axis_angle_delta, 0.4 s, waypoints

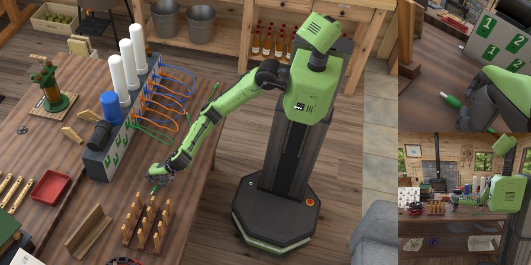R 454 -525 816, 13 -3 -99, 0 -100 3, 9, tips 17 30 106, 18 64 108, 6 43 74, -10 40 67. Base. Camera 1305 8 2345, -60 -23 -76, -36 93 0

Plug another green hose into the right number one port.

position: 0.3 0.1 -2.3; rotation: 0.88 0.14 -0.46 2.3; gripper: 0.9; thumb: 0.0 0.0 0.0; index: -0.1 0.0 0.1; middle: 0.0 0.0 0.0; ring: 0.0 0.0 0.0
base: 0.0 0.0 0.0
